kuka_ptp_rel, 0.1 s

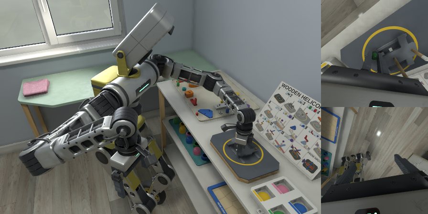R joints 132 82 -103 110 106 -115 31, 330 -399 341, 0 0 -100, 0 -100 0, 110. L joints 72 23 -79 69 73 -87 -131, 536 131 74, 0 0 -100, -7 100 0, 16. Torso joints 392. Base. Camera 656 -763 917, -43 70 -57, 87 49 -4

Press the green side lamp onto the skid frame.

R: PTP_REL {A1 0.03, A2 0.06, A3 0.02, A4 0.04, A5 0.00, A6 -0.03, A7 0.00}
L: PTP_REL {A1 -0.22, A2 -0.26, A3 -0.03, A4 -0.39, A5 0.03, A6 0.10, A7 -0.08}
L: GRIP(0.3)
